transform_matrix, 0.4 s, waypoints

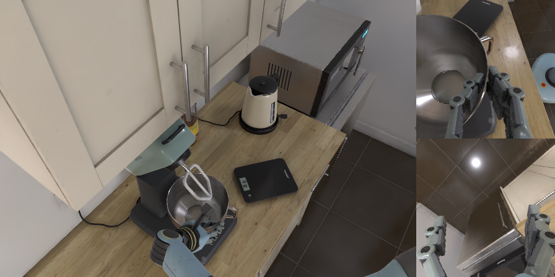R 516 -241 229, 0 0 -100, 0 100 0, 104. L 384 519 148, 44 -62 -65, -85 -52 -7, 3. Camera -71 633 1093, 63 -13 -76, -21 -98 -1
right matrix: -1.000 0.000 -0.001 0.516 0.000 1.000 -0.001 -0.241 0.001 -0.001 -1.000 0.229; gripper: 0.104
left matrix: 0.293 -0.849 0.439 0.384 -0.580 -0.523 -0.624 0.519 0.760 -0.072 -0.646 0.148; gripper: 0.003

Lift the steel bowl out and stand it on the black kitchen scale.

right matrix: -1.000 0.000 0.000 0.515 0.000 1.000 0.000 -0.241 0.000 0.000 -1.000 0.229
left matrix: 0.275 -0.846 0.456 0.383 -0.583 -0.524 -0.621 0.521 0.765 -0.096 -0.637 0.175; gripper: 0.000
